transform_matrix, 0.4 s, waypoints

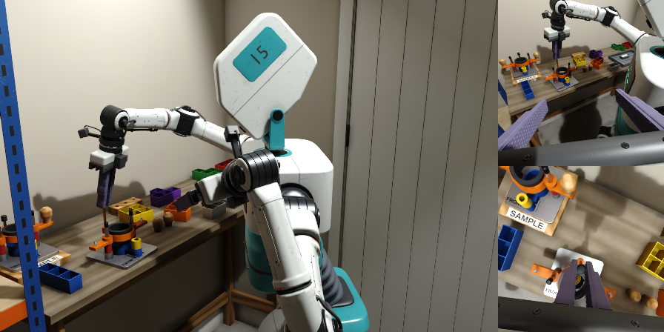R 544 -160 994, 20 -8 -98, -37 -93 0, 14. L 236 232 1148, 32 -83 -46, -89 -43 16, 128. Base. Camera 234 1264 1515, -8 -96 -28, -100 8 0
right matrix: 0.906 -0.370 0.203 0.544 -0.362 -0.929 -0.076 -0.160 0.217 -0.005 -0.976 0.994; gripper: 0.014
left matrix: 0.334 -0.888 0.315 0.236 -0.357 -0.429 -0.830 0.232 0.872 0.165 -0.461 1.148; gripper: 0.128
base: 0.000 0.000 0.000

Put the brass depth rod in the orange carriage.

right matrix: 0.906 -0.370 0.203 0.544 -0.362 -0.929 -0.076 -0.160 0.217 -0.005 -0.976 0.952; gripper: 0.000
